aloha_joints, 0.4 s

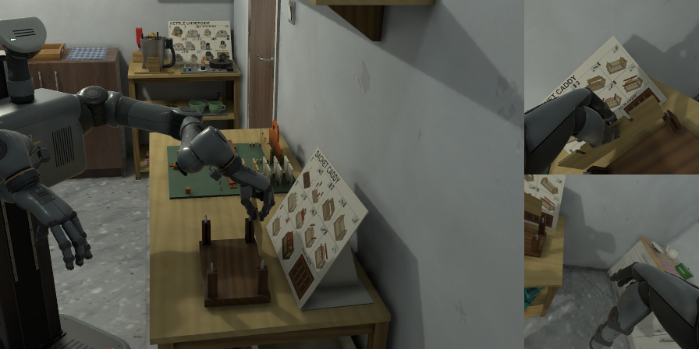R joints 25 65 5 124 62 -98 35, 535 -336 273, 0 0 -100, 100 0 0, 96, tips 17 -13 122, 29 106 123, 6 107 125, -18 107 121. L joints 75 39 -62 82 41 -96 88, 716 132 190, 4 4 -100, -81 -59 -6, 1, tips 17 -39 124, 24 -56 125, 6 -57 125, -13 -42 56. Torso joints 540. Base. Camera 1363 -1011 879, -44 80 -40, 87 49 2
[1.303, 0.672, -1.086, 1.432, 0.723, -1.668, 1.543, 0.01, 0.017, -0.039, 0.124, 0.024, -0.056, 0.125, 0.006, -0.057, 0.125, -0.013, -0.042, 0.056, 0.439, 1.137, 0.082, 2.166, 1.085, -1.705, 0.615, 1.00, 0.017, -0.013, 0.122, 0.029, 0.106, 0.123, 0.006, 0.107, 0.125, -0.018, 0.107, 0.121, 0.540, 0.000, 0.000, 0.000]

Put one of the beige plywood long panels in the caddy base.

[1.292, 0.655, -1.102, 1.419, 0.696, -1.676, 1.582, 0.00, 0.019, -0.052, 0.120, 0.023, -0.047, 0.122, 0.006, -0.052, 0.122, -0.013, -0.043, 0.056, 0.439, 1.137, 0.082, 2.167, 1.085, -1.705, 0.616, 1.00, 0.017, -0.013, 0.122, 0.029, 0.106, 0.124, 0.006, 0.107, 0.125, -0.018, 0.107, 0.121, 0.540, 0.000, 0.000, -0.001]
